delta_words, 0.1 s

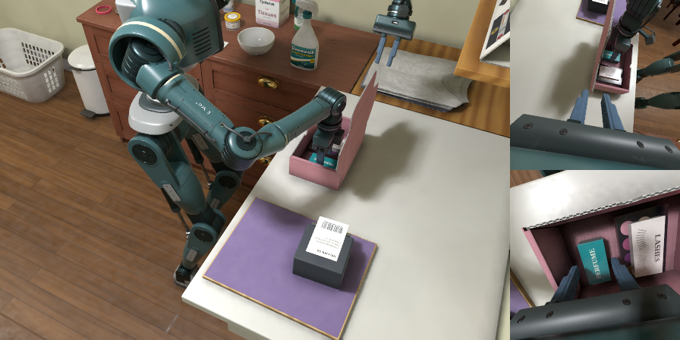R 191 974 967, 0 100 0, 46 0 89, 57. L 366 772 1161, -27 80 -53, -89 0 45, 24. Base. Camera 1027, -1 73 69, 100 1 0

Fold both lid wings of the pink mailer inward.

R left 3 up 47 near 3 tipaway 1 cw 2 tipleft 1 L right 0 B500500500
